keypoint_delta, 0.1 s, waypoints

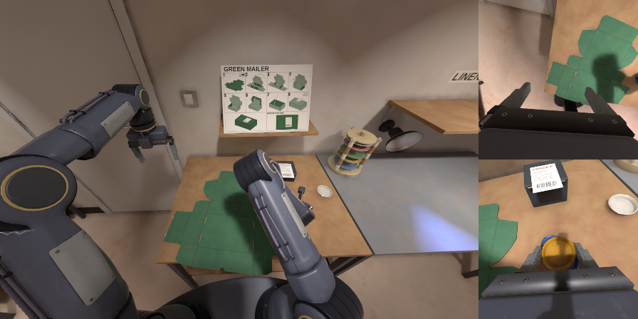R 263 711 450, 14 71 70, 98 0 -19, 66. L -298 395 440, 0 100 0, 99 0 13, 110. Base. Camera 768, 0 68 74, 100 0 0

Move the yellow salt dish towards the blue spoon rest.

R553501462505500499496500500 L500500500501500501501499501 B500500500
